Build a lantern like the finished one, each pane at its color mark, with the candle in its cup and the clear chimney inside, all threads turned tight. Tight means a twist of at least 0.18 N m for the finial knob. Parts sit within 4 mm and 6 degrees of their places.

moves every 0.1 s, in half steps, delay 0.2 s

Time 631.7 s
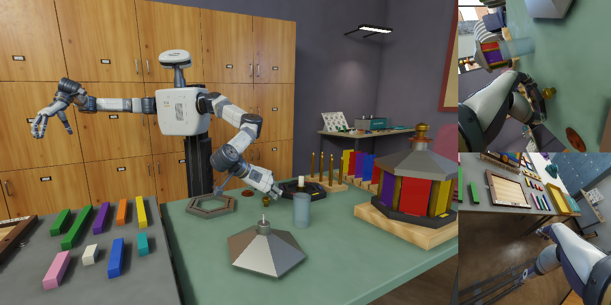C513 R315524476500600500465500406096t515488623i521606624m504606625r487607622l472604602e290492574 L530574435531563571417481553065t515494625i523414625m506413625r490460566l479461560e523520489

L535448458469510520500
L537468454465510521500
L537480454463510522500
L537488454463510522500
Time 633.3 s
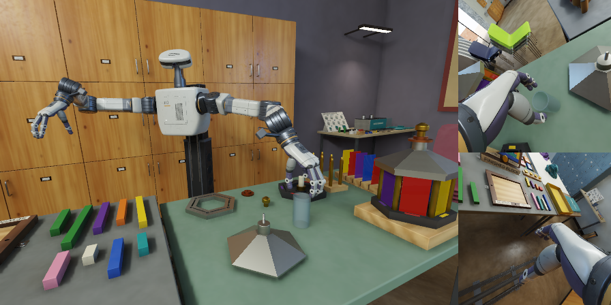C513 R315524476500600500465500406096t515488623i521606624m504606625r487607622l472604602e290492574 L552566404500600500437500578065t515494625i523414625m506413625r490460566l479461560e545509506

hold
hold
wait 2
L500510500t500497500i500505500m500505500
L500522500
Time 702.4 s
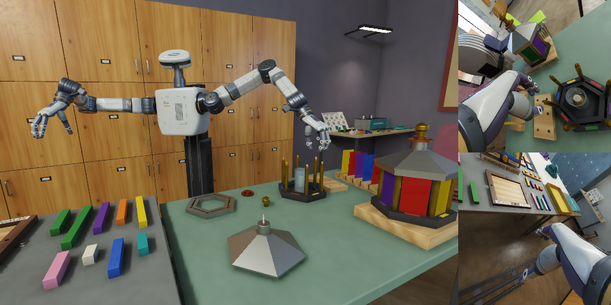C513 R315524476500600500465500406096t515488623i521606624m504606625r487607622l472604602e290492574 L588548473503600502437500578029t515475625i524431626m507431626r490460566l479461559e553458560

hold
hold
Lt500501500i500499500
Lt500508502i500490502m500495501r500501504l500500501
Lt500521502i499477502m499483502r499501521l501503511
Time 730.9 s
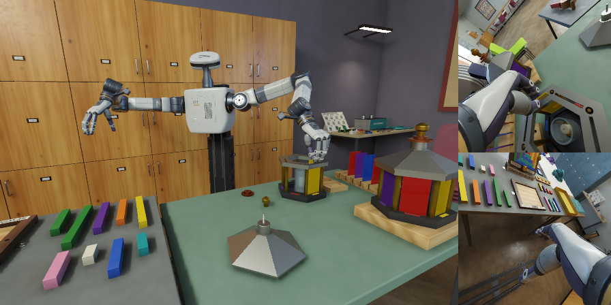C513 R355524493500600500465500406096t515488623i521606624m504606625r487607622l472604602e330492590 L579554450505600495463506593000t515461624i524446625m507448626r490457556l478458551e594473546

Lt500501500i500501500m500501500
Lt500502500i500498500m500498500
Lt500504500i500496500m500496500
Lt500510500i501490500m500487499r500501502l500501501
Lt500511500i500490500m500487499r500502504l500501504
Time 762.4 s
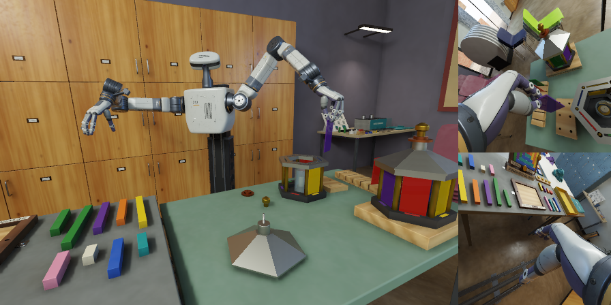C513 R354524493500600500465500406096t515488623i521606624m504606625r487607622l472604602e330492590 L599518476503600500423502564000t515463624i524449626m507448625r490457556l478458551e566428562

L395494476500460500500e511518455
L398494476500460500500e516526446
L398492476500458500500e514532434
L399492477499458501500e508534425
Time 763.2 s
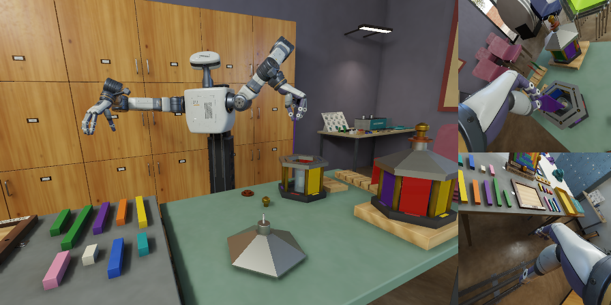C513 R355523493500600500465500406096t515488623i521606624m504606625r487607622l472604602e330492590 L560515468504600500401504515000t515463624i524449626m507448625r490457556l478458551e566437539

L496532498e520530480
hold
Lt503486495
hold
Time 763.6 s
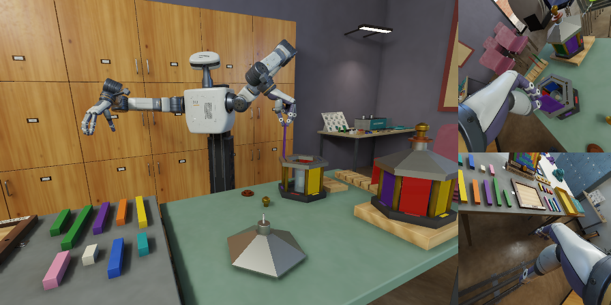C513 R355523492500600500465500406096t515488623i521606624m504606625r487607622l472604602e330492590 L555521466504600500400504508000t515463624i524449626m507448625r490457556l478458551e568442533

hold
hold
hold
L501498486513492496500
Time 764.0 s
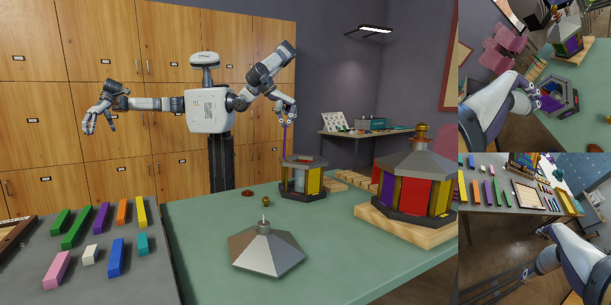C513 R355524493500600500465500406096t515488623i521606624m504606625r487607622l472604602e330492590 L555521466504600500400504508000t516463624i524449626m507448625r490457556l478458551e568442533

L500498473523486493500e461510444
L497504473520488493500e470518446
L498510486e497522473
L502510496
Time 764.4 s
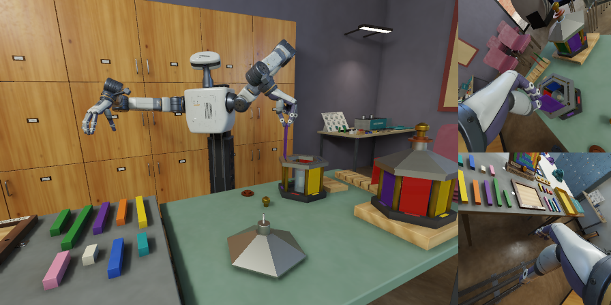C513 R355523493500600500465500406096t515488623i521606624m504606625r487607622l472604602e330492590 L555521464507599510400506503000t516463624i524449626m507448625r490457556l478458551e563444526

L503506497
L499504493
L498504489
L498506491
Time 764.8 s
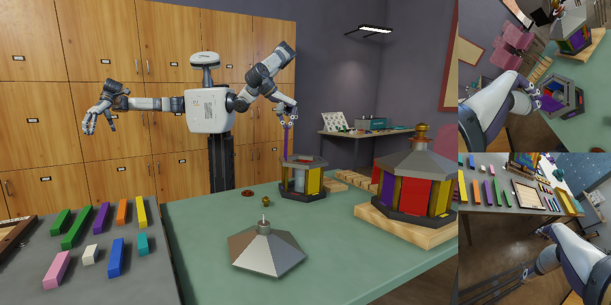C513 R355523493500600500465500406096t515488623i521606624m504606625r487607622l472604602e330492590 L555522462507599512400507502000t516463624i524449626m507448625r490457556l478458551e564446524

L500510500497500500500
L502512523487500501500
L503512540477500502500
L502508536479500503500
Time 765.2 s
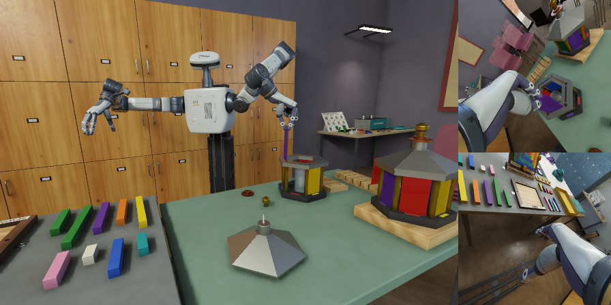C513 R355524493500600500465500406096t515488623i521606624m504606625r487607622l472604602e330492590 L555524461507599510400507502000t516463624i524449626m507448625r490457556l478458551e564446525

L500504518
hold
hold
hold
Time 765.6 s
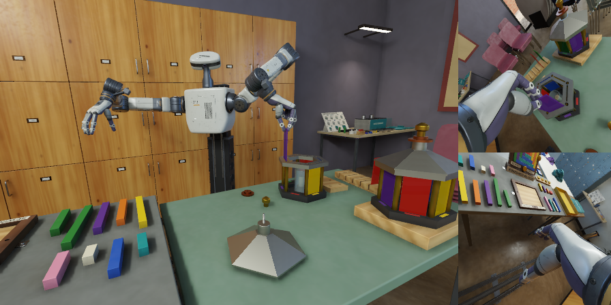C513 R355523493500600500465500406096t515488623i521606624m504606625r487607622l472604602e330492590 L555525466506600499400506501000t516463624i524449626m507448625r490457556l478458551e569446530

hold
hold
hold
L500530500
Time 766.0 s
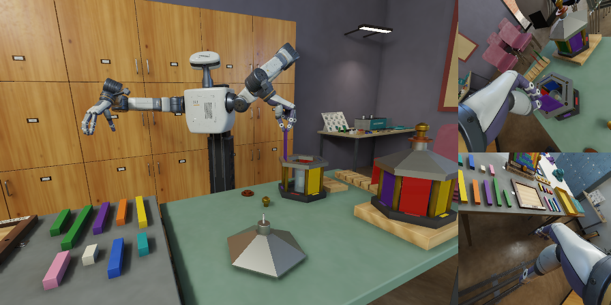C513 R355524493500600500465500406096t515488623i521606624m504606625r487607622l472604602e330492590 L555525466506600500400506501000t516463624i524449626m507448625r490457556l478458551e569446530

L500564500
L501596501500498500500
L501608499
L500598500499498501500
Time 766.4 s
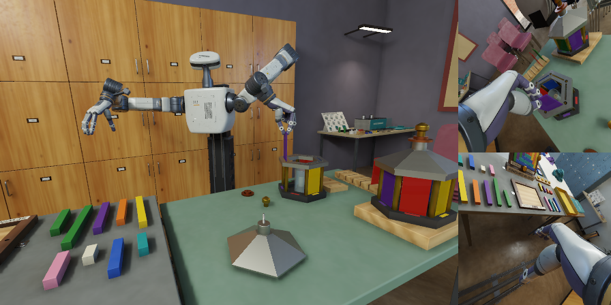C513 R355524493500600500465500406096t515488623i521606624m504606625r487607622l472604602e330492590 L555533466506600500400506501000t516463624i524449626m507448625r490457556l478458551e569450526

L500578500
L500552503
L501532501
L500514500
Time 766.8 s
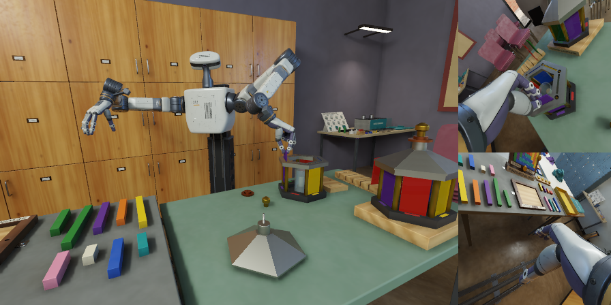C513 R355524492500600500465500406096t515488623i521606624m504606625r487607622l472604602e330492590 L555549466506600499400506500000t516463624i524449626m507448625r490457556l478458551e568455520

hold
L500502500
hold
hold
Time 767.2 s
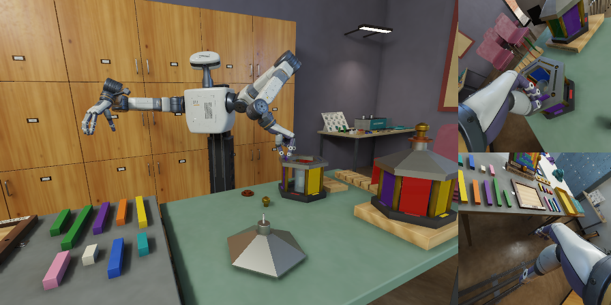C513 R355524493500600500465500406096t515488623i521606624m504606625r487607622l472604602e330492590 L555554466506600499400506500000t516463624i524449626m507448625r490457556l478458551e568457518

L500500500
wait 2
Lt502493498i499504498m499504498
Lt501500500i500501500m500501500
Lt500502500i500498500m500498500
Lt500504500i500496500m500496500
Lt500510500i500488499m500487500r500501502l500501501
Lt499512499i500482498m500488499r501503503l501502505
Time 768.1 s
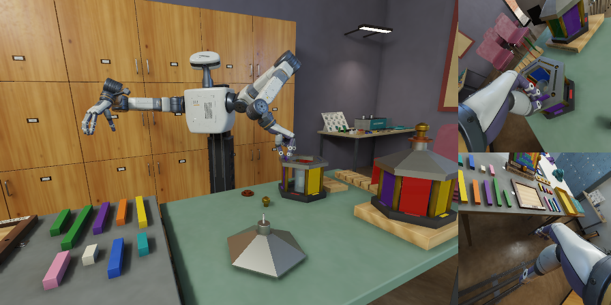C513 R355524493500600500465500406096t515488623i521606624m504606625r487607622l472604602e330492590 L555554466506600499400506500003t516465624i524449626m507446626r490457556l478458551e568457518

Lt499512500i499492498m500492500r500502506l500501504
Lt499509500i499495500m499498500r500501504l501502504
Lt500499500l501501504
Lt500494500r500500502l501501504
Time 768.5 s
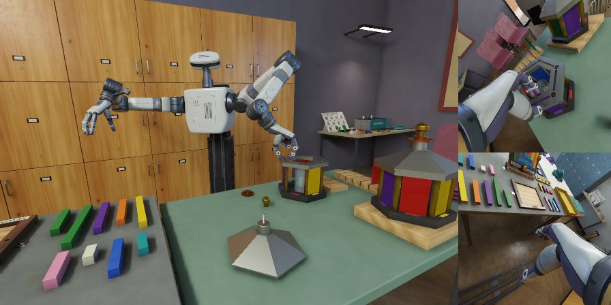C513 R355524493500600500465500406096t515488623i521606624m504606625r487607622l472604602e330492590 L555554466505600499400505500028t515478624i524436625m507434625r490460561l478460555e568457518

Lr500500502l500499503
Lr500500502l500500502
Lr500500502
Lr500500502
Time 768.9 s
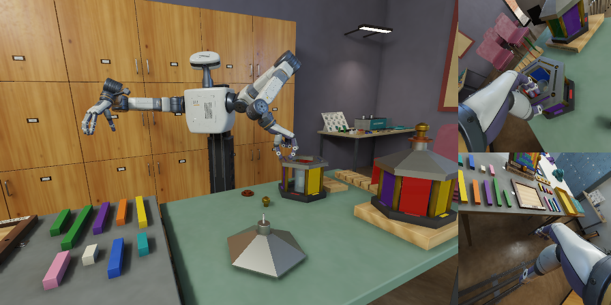C513 R355524493500600500465500406096t515488623i521606624m504606625r487607622l472604602e330492590 L555554466506600499400506500023t515472624i523434626m506435625r490460564l478461559e568457518

L500484500r500500502
L503454500500502500500
L524444500500510500500
L559458500501524501500
L591482499501534501500e568508576
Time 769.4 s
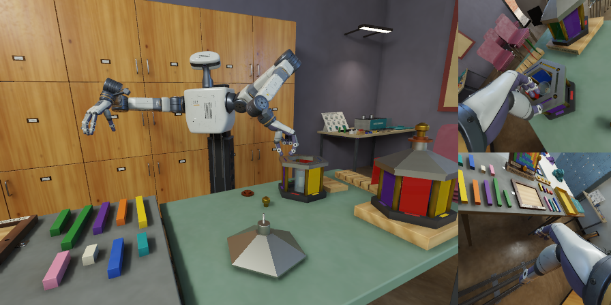C513 R355524492500600500465500406096t515488623i521606624m504606625r487607622l472604602e330492590 L556547466505600499400505502023t515472624i523434626m506435625r490460566l478461560e570455522

L606498499501540501500e569514583
L608504497501542501500e555508579
L608506497500544500500e543500577
L608504497500544500500e527490569
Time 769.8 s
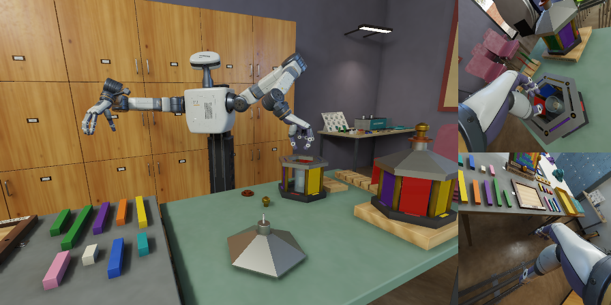C513 R355523493500600500465500406096t515488623i521606624m504606625r487607622l472604602e330492590 L575545466503600499404503527023t515472624i523434626m506435625r490460566l478461560e583457537

L609502499500544500500e517486560
L613502498500544500500e511488552
L611504498500542500500e510494542
L611502498500542500500
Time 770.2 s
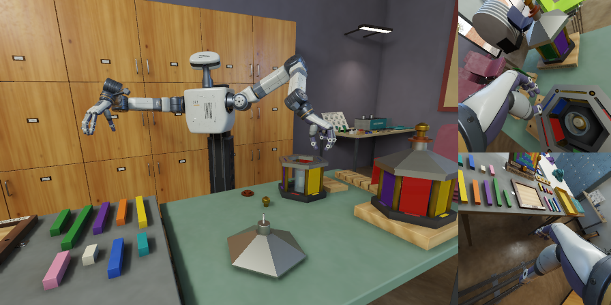C513 R355524493500600500465500406096t515488623i521606624m504606625r487607622l472604602e330492590 L596546466502600499416502554023t515472624i523434626m506435625r490460566l478461560e587455550

L608502497500542500500
L605502497500542500500
L602502497501540499500
L602502497501538499500e544576531
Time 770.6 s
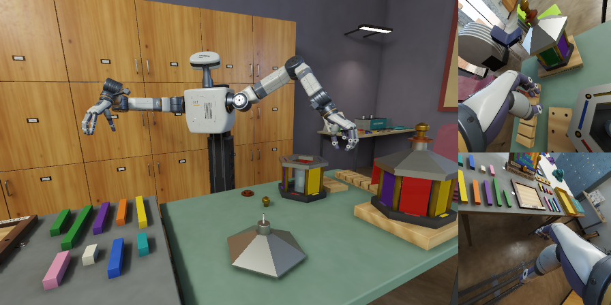C513 R355524493500600500465500406096t515488623i521606624m504606625r487607622l472604602e330492590 L617547465501600499434501575023t515472624i523434626m506435625r490460566l478461560e590457555

L599504497501538499500e548598530
L598506498501540501500
L601506498501542501500
L596510497500540500500
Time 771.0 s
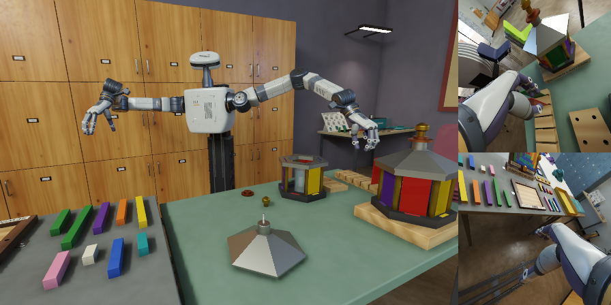C513 R355523493500600500465500406096t515488623i521606624m504606625r487607622l472604602e330492590 L634547465500600499451501587023t515472624i523434626m506435625r490460566l478461560e596468559

L567526497499530499500
L536538498500516497500
L511530501500506497500
L504514502
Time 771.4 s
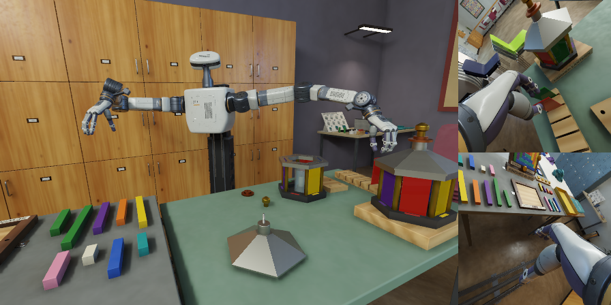C513 R355524493500600500465500406096t515488623i521606624m504606625r487607622l472604602e330492591 L650551464499600500472500596023t515472624i523434626m506435625r490460566l478461560e599486555

hold
hold
hold
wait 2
L500504500t500496501i500506500m500505500
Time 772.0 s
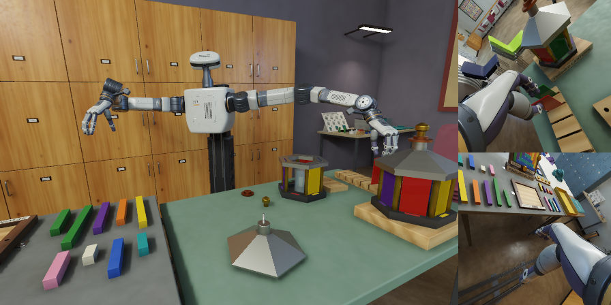C513 R355524493500600500465500406096t515488623i521606624m504606625r487607622l472604602e330492590 L650554464500600500474500596023t515472624i523434626m506435625r490460566l478461560e599489553

L500510500
L501516499t500495500i500507500m500506500
L501518499t500494500i500507500m500506500
L501516499t500494500i500507500m500506500
L500512500501500499500t500494500i500507500m500506500
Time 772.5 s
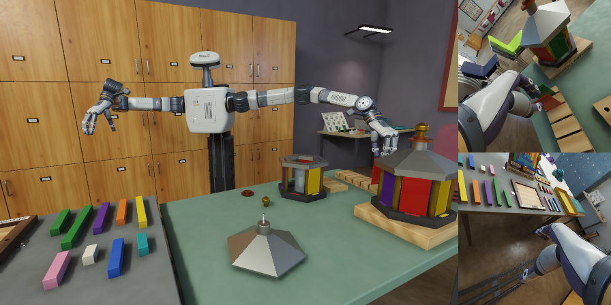C513 R355524493500600500465500406096t515488623i521606624m504606625r487607622l472604602e330492590 L651555465500600500474500596014t515468625i523440626m506440626r490460566l478461560e599489552

Lt500494499i500505499m500506499
Lt500498499m500501499
Lt501492497i499505498m500502498r500500499l500500499
Lt501487495i498507497m500504497r500500497l501500497
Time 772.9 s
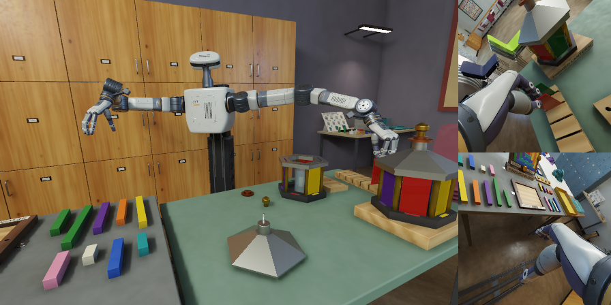C513 R355524493500600500465500406096t515488623i521606624m504606625r487607622l472604602e330492590 L651558464501600500474500596001t515463625i524447626m506447626r490460566l478461560e599490551

Lt502484494i498508497m499506497
Lr500500497l501499497
Lr500500497l501499497
L500494500
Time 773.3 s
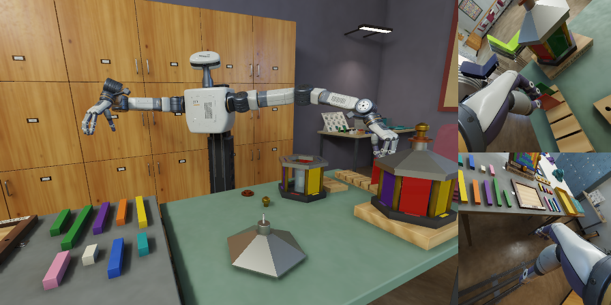C513 R355524493500600500465500406096t515488623i521606624m504606625r487607622l472604602e330492590 L651558464500600500474500596000t515461624i524448626m506447625r490460563l479461557e599490551

L501468501i497509496r500500497l500500498
L500434500r500499497l500500498
L497402500500502500500
L486388499500504500500t502486495r500499498l500499498
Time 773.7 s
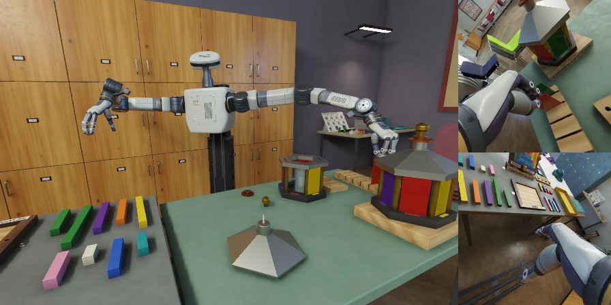C513 R355524493500600500465500406096t515488623i521606624m504606625r487607622l472604602e330492590 L651554464500600500474500596000t515461624i524448626m506447625r490460560l479460554e599488553

L468388497499510501500
L444398491499516501500
L420420489497522500500i498508497r500499499l500499499
L399442486497528500500e500468530
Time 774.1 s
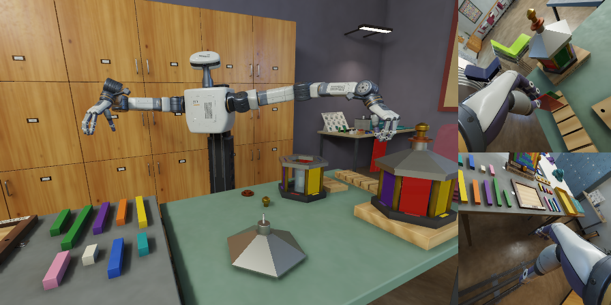C513 R355524493500600500465500406096t515488623i521606624m504606625r487607622l472604602e330492590 L647534464500600500478500598000t515461624i524448626m505447625r490459557l478459552e599483557

L386464484496532501500e498474528
L381478484497534503500r499499499
L381484484497534503500
L382484482497534503500
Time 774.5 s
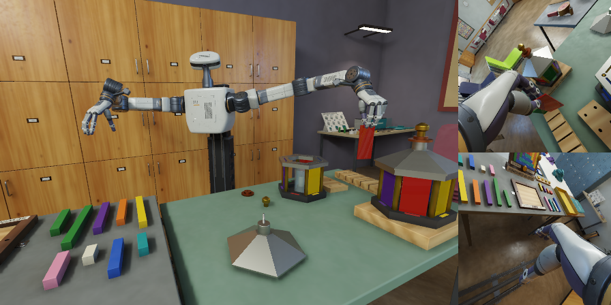C513 R355524493500600500465500406096t515488623i521606624m504606625r487607622l472604602e330493590 L627523461501600498496502600000t515461624i524448626m505447625r490458557l478459551e599478562

L379484482496534501500
L379484482496534501500
L379484482497534503500
L379484482497534503500
